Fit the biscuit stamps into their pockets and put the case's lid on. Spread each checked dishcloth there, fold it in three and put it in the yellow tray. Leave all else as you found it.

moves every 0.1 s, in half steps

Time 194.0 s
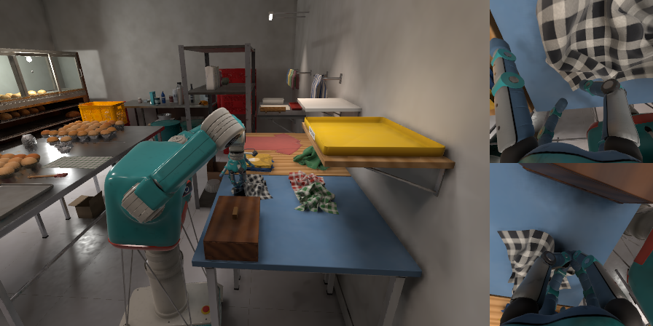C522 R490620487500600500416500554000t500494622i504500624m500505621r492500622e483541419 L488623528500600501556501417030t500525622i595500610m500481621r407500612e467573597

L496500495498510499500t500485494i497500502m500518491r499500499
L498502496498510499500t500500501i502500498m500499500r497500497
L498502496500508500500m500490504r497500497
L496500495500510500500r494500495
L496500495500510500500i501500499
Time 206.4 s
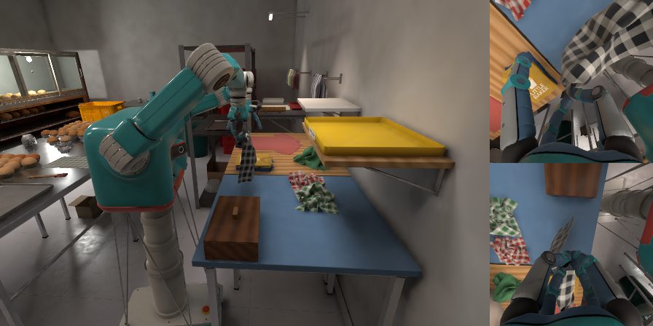C522 R494566486500600500430500572000t500494622i504500624m500505621r492500622e478500417 L497567531499600500504500400000t500507620i576500622m500495618r425500622e468540591

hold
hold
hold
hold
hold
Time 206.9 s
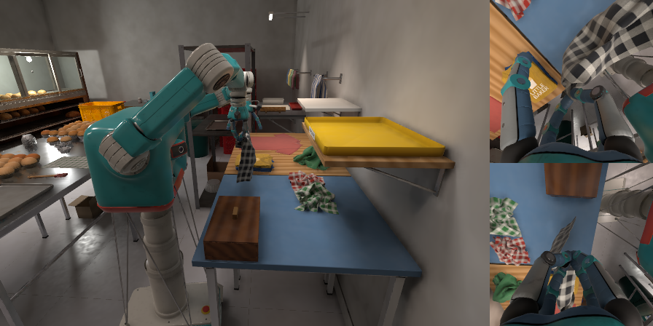C522 R494566486500600500430500572000t500494622i504500624m500505621r492500622e478500417 L497567531499600500504500400000t500507620i576500622m500495618r425500622e468540591

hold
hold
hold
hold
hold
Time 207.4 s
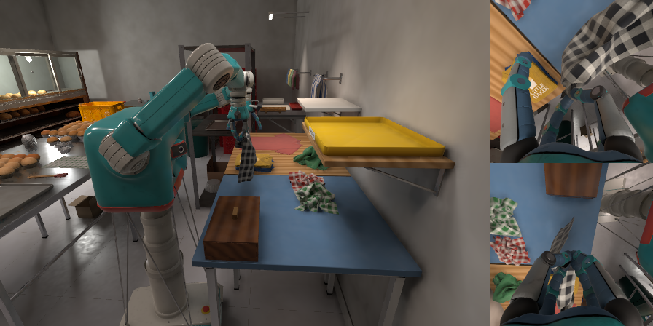C522 R494566486500600500430500572000t500494622i504500624m500505621r492500622e478500417 L497567531499600500504500400000t500507620i576500622m500495618r425500622e468540591

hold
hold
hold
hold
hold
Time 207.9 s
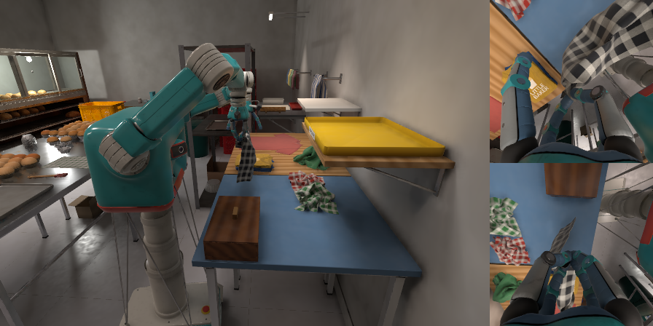C522 R494566486500600500430500572000t500494622i504500624m500505621r492500622e478500417 L497567531499600500504500400000t500507620i576500622m500495618r425500622e468540591

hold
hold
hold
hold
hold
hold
